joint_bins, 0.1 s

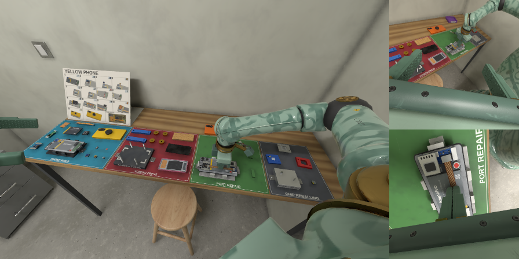R joints 75 66 -95 117 96 -87 28, 377 -313 45, 0 -1 -100, -78 63 -1, 0. L joints 64 52 -38 105 -80 83 -62, 452 142 372, 1 -92 -39, -99 -5 9, 110. Torso joints 376. Base. Camera 125 -41 568, 65 -37 -67, -50 -87 0

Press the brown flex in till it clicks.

128 128 128 129 128 128 129 12 128 128 128 128 128 128 128 255 128 128 128 128
